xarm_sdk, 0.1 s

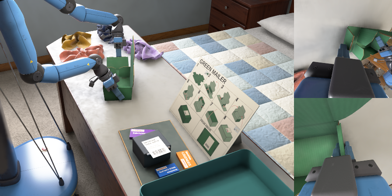R 510 -103 26, 50 -19 -85, -21 -97 10, 17. L 579 218 53, -11 -55 -83, -18 -81 56, 0. Base. Camera 191 -1535 1022, 25 78 -57, 95 -30 1
right.set_servo_cartesian([510.3, -103.1, 26.0, 173.3, -31.6, -8.7])
right.set_gripper_position(151)
left.set_servo_cartesian([579.5, 218.1, 53.5, 146.0, -0.4, -12.1])
left.set_gripper_position(0)
base.move(0.0, 0.0, 0.0)

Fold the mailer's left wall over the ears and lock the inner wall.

right.set_servo_cartesian([510.8, -104.4, 15.1, 171.1, -31.7, -7.2])
right.set_gripper_position(105)
left.set_servo_cartesian([578.4, 206.5, 63.8, 146.7, -1.4, -11.1])
left.set_gripper_position(163)
base.move(0.0, 0.2, 0.0)
